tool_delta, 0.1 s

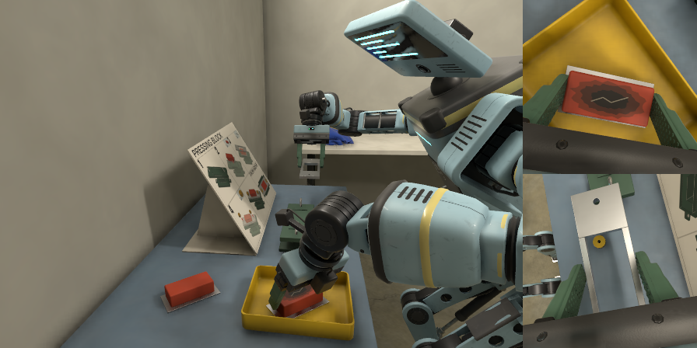R 145 280 988, -9 86 -51, -98 0 19, 57. L 54 398 520, -23 89 39, 87 1 50, 89. Base. Camera 1229, -1 30 95, 100 3 0

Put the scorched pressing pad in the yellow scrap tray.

R500500499500500500489 L500500500500500500511 B500500500
